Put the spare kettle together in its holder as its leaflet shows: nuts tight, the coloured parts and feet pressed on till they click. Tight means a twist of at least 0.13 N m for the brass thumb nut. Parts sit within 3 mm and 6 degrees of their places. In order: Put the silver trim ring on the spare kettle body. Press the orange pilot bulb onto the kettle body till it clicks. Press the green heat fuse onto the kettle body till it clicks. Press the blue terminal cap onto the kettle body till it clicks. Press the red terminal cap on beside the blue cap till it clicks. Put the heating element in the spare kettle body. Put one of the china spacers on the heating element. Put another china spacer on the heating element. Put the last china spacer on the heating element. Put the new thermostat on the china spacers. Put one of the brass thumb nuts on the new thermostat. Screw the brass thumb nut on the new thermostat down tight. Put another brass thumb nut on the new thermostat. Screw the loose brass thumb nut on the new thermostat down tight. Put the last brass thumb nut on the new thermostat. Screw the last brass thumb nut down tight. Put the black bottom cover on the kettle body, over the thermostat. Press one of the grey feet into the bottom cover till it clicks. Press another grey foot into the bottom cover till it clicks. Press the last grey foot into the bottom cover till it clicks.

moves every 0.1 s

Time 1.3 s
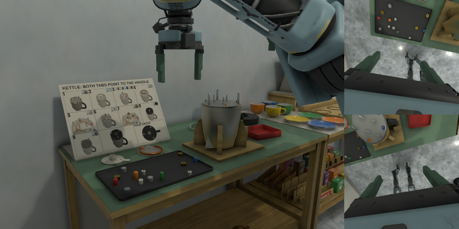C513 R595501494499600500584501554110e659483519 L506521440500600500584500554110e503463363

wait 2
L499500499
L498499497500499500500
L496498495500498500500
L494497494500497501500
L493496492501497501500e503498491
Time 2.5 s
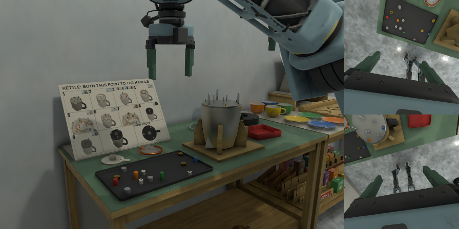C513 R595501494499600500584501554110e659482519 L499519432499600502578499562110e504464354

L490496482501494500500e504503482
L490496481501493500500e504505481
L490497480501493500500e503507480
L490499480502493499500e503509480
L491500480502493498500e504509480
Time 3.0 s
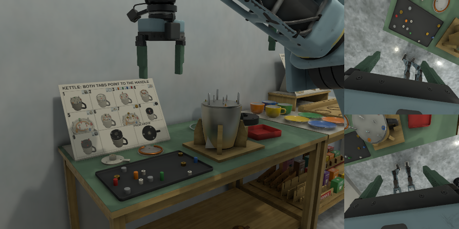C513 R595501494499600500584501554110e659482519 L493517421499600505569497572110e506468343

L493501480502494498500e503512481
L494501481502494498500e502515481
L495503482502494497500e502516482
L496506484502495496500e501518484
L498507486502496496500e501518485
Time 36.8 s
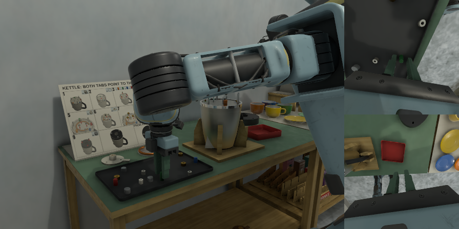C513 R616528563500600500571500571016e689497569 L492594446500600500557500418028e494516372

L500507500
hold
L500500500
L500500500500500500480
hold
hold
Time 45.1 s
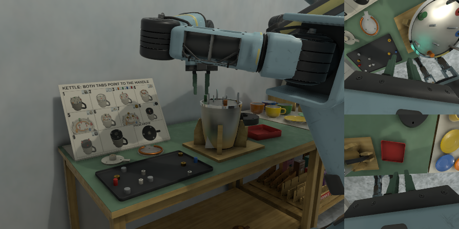C513 R616528564500600500571500571016e689497569 L526540495500600500600500498029e492494427

L495517482500482500500
L495521482500482500500
L495526482499482500500e495510482
L495529482499482500500e495511480
L495533481500482500500e496514480
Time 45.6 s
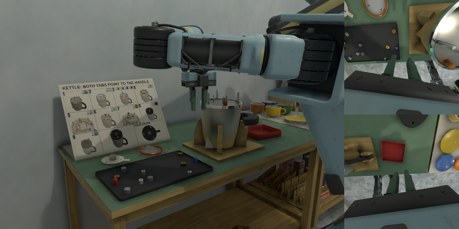C513 R616528564500600500571500571016e689497569 L523553486500600500595500532029e489500417

L495537481500483500500e496517479
L495543483500484500500e497520482
L496546485500486500500
L497546488499489500500
L498542492500493500500
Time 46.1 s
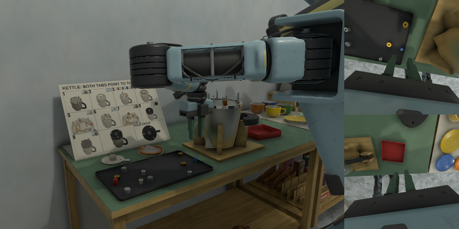C513 R616528563500600500571500571016e689497569 L521577478500600500583500555029e487511409

L499533496500497500500
L500523498500499501500
L500511500
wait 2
L500500499
hold
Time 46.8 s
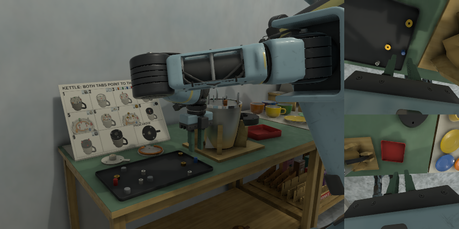C513 R616528564500600500571500571016e689497569 L521585477500600500582500557029e488516408

hold
hold
L500507503
L500515505e501504507
L500519504
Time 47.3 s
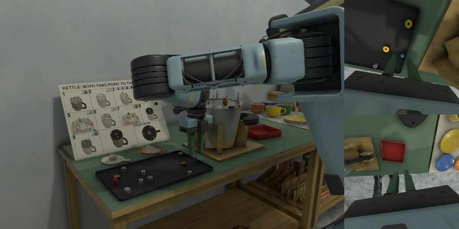C513 R616528564500600500571500571016e689497569 L521589478500600500582500557029e488517409

L499517503
L500515501
L500513500
L500508499
hold
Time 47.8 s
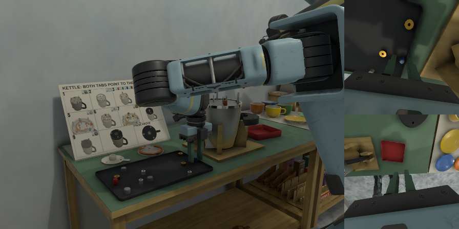C513 R616528563500600500571500571016e689497569 L521595479500600500582500557029e489521411

hold
L500501500500500500480
hold
hold
hold
L500501499499500500496
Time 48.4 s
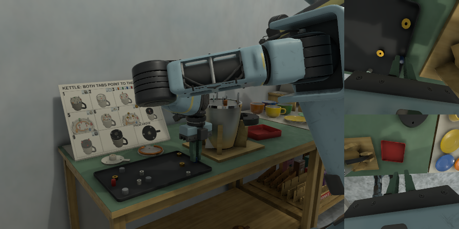C513 R616528563500600500571500571016e689497569 L521595479500600500582500557012e489521411

L500501499499500500496
hold
hold
L500491500
L500480500
L501465502
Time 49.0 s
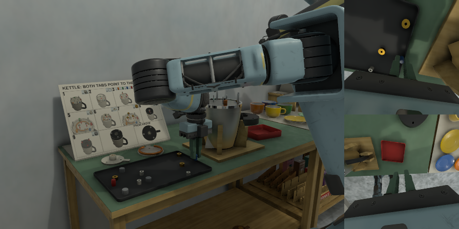C513 R616528564500600500571500571016e689497569 L521591479500600500582501557012e488519410

L502456502500499499500e497477498
L503450504e498475501
L504450505e498475501
L507450507e500476508
L510451510e501477512
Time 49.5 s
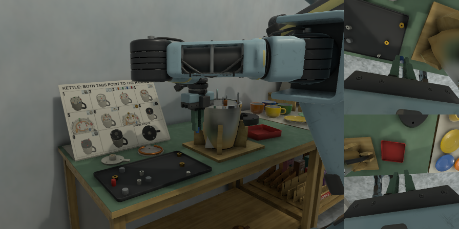C513 R616528563500600500571500571016e689497569 L523565481500600500582500557012e488506411

L514453514e503477519
L517455518500500500500e504477522
L519457519e507476526
L520458520
L525466524
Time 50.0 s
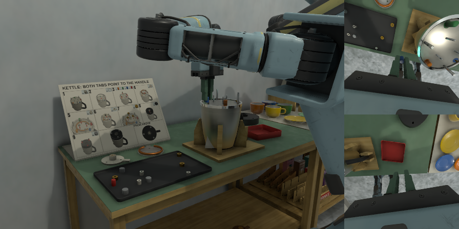C513 R616528564500600500571500571016e689497569 L531543488500600500582501557012e491493424

L530477529
L534488533
L537497534e520493542
L538500535e524494541
L537500535e527495540
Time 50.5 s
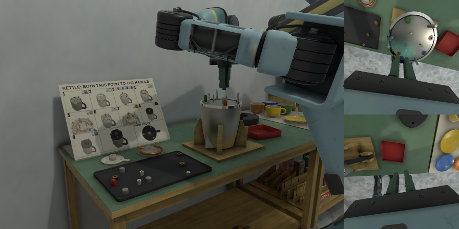C513 R616528564500600500571500571016e689497569 L551535506500600499582501557012e502488447

L534502532e526498535
L530505528e524501530
L520512519e515505518
L510520509
L503522502
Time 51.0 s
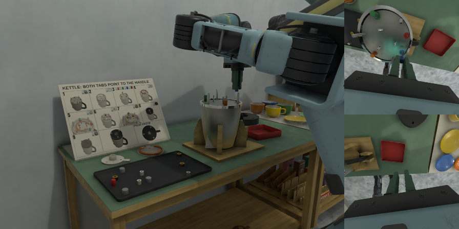C513 R616528564500600500571500571016e689497569 L564540518500600499582501557012e513490461

L500518500
L500510500
L500503500
hold
hold
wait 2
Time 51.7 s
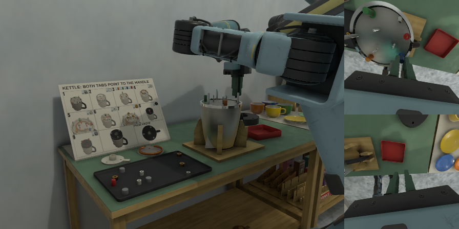C513 R616528564500600500571500571016e689497569 L564545518500600499582500557012e512492461

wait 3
L500501500
L500504499
L500506499
L500506500
L500505500
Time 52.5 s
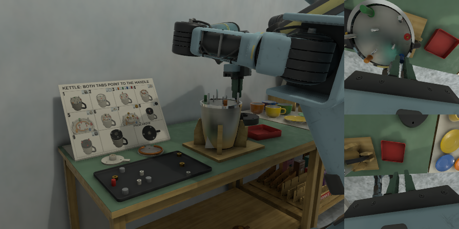C513 R616528564500600500571500571016e689497569 L564547518500600499582500557012e512493461

L500506500
L500506500
L500505500
L500505500
L500506500
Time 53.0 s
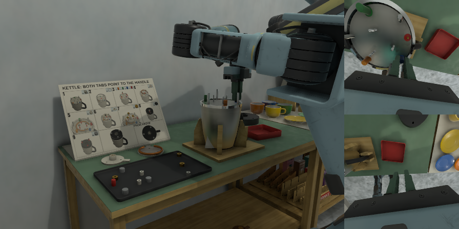C513 R616528563500600500571500571016e689497569 L564549518500600500582500557012e512495461

L500507500
hold
L500506500500500500500
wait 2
L500503500500500500514
L500501500500500500509
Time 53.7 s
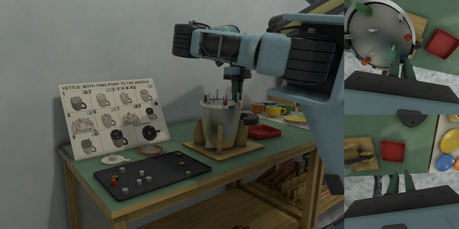C513 R616528563500600500571500571016e689497569 L565549518500600500582500557016e512495461

L500500500
hold
hold
hold
hold
hold
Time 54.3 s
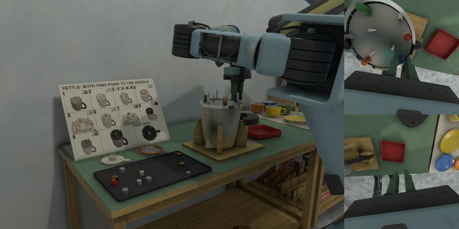C513 R616528564500600500571500571016e689497569 L565549518500600500582500557021e512495461

L500489500
L499478499
L492469495500503500500e496481491
L484468488500505499500
L471478479500508499500
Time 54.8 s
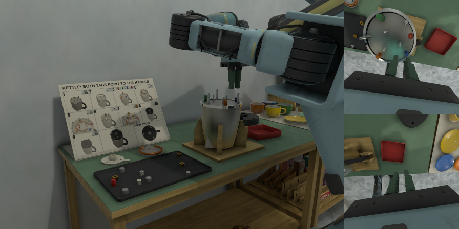C513 R616528564500600500571500571016e689497569 L560536515500600500585500553021e510489457

L462493471499512500508
L458500468499513500500
L457501468500513500500
L458503468500513500500e477505456
L458505467500513500500
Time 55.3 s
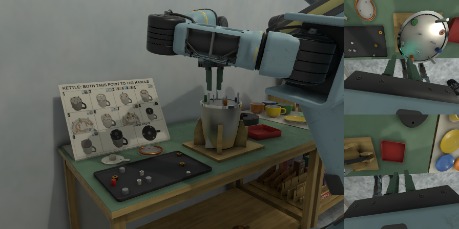C513 R616528563500600500571500571016e689497569 L536537498500600500595500531029e495491435

L458509468500513500500
L459513469500513500500
L460518470499512500500
L461521470499511500500
L461524470500512501500e495513457
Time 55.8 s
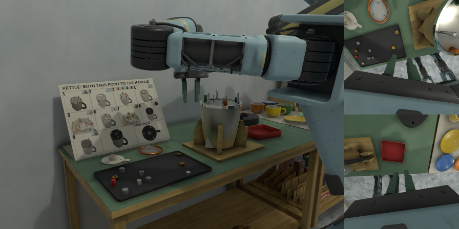C513 R616528564500600500571500571016e689497569 L514545482501600500600499508029e488499411

L462524471500512501500e498511460
L463523471500511500500e500512461
L462524471500511500500e502512462
L462525471500512501500e504510466
L461524470500512501500e505508469
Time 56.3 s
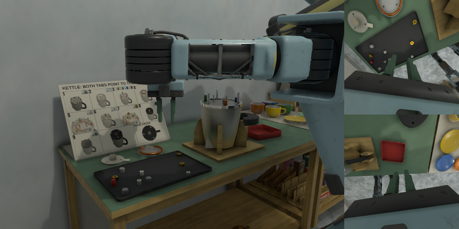C513 R616527564500600500571500571016e689497569 L493558467500600500599500486029e488506391

L462524470500512500500e506507471
L462524470500512500500
L462522471500512501500
L462525470500512501500
L462523471500511500500
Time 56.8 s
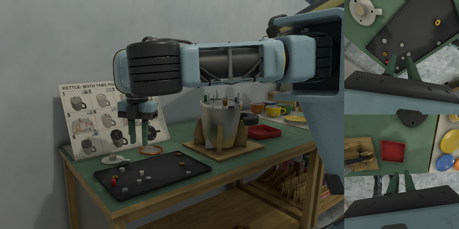C513 R616528564500600500571500571016e689497569 L472571451500600500593500464029e491510377

L463523471500511500500
L465524473500511501500
L470524476500510501500
L481522485500506501500
L491519493
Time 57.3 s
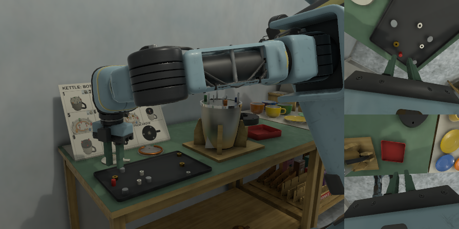C513 R616528563500600500571500571016e689497569 L457584440500600500587500450029e493513373

L497511498500501500500e499500502
hold
L500500501
hold
hold
hold
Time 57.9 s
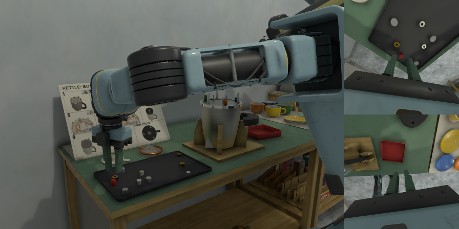C513 R616528564500600500571500571016e689497569 L457586440500600500586500450029e493513373

L500502499500503500500
L500505499500506500500
L499508498500508500500
L499510498500510500500
L499512498500509500500
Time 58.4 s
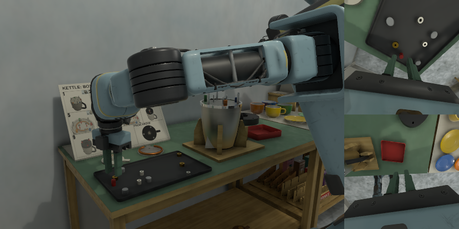C513 R616528564500600500571500571016e689497569 L457589439500600500580500440029e493514373

L500514498500506501500
L500514499500503501500
L500512500
L500508500
hold
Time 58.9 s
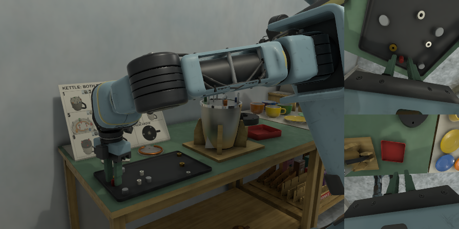C513 R616528564500600500571500571016e689497569 L457595439500600500576500436029e493516374

hold
L500499500500500500480
hold
hold
L500500500500500500495
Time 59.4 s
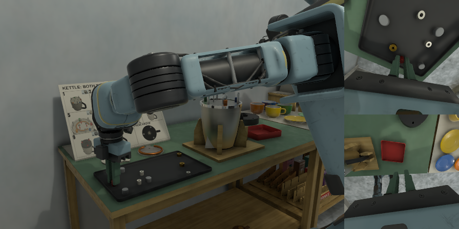C513 R616528564500600500571500571016e689497569 L457595439500600500576500436012e493516374

hold
hold
L501490501500500500504
L503479503500499500500
L511471512500496500500
L521468521500492499500
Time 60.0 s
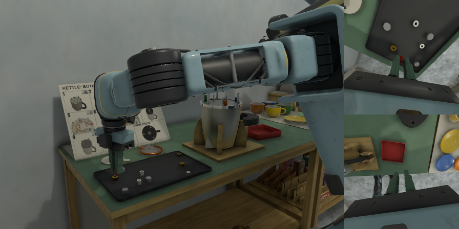C513 R616528563500600500571500571016e689497569 L460586442499600500579501439012e493514373

L529469528500490499500e496490509
L532473532500489499500
L534475534500488500500
L534476533500488500500
L534475533500488499500
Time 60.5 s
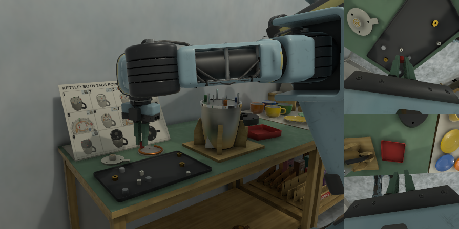C513 R616528564500600500571500571016e689497569 L478571459499600500590500457012e490511380

L534475533500488499500e493492526
L534474532500488500500
L534474532500488500500
L533474533500488499500
L533475533500488499500
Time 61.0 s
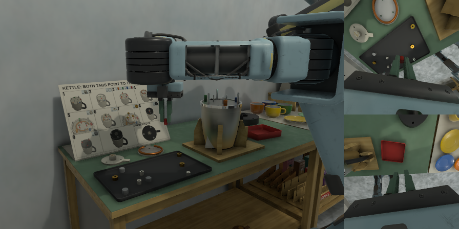C513 R616528563500600500571500571016e689497569 L497557475500600500598500479012e487506396

L534475533500488500500e499487537
L534475533500488500500e501485538
L534474532500488500500e504485541
L534475532500488499500e506486540
L534476533500488499500e509484541
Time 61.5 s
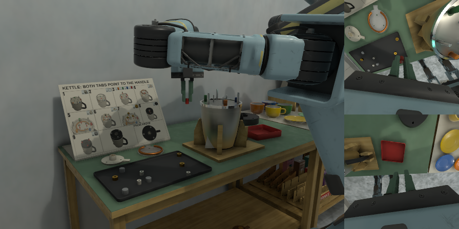C513 R616528563500600500571500571016e689497569 L515543493500600500600500501012e489499418

L534477533500487500500
L535480534500487500500
L537486535500487500500
L537491536500487500500
L538495536501486500500e523491541
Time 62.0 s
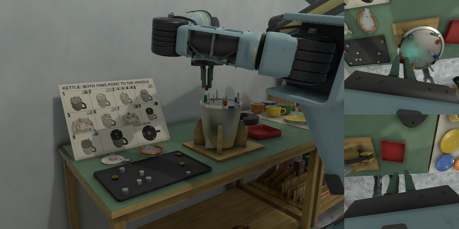C513 R616528564500600500571500571016e689497569 L535535511500600499597500526012e498493441

L539498537501486500500e526492540
L538499536500487500500e529493539
L536501534500488500500
L532504531501489500500
L522512521501492500500
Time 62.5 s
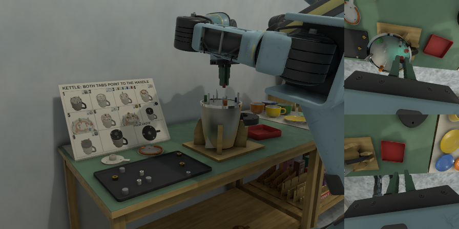C513 R616528564500600500571500571016e689497569 L555536529500600499588500547012e513490461

L511520511501495500500
L504522503
L500518500500500500500
L500511499
L500504500
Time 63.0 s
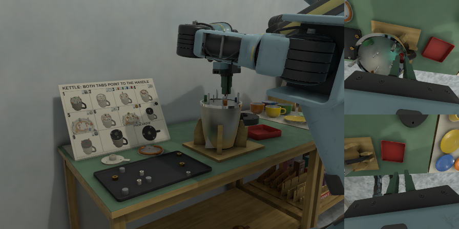C513 R616528564500600500571500571016e689497569 L557545530500600500587500550012e515495464

hold
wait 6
L500501500
L500503500
L500504500
L500505500
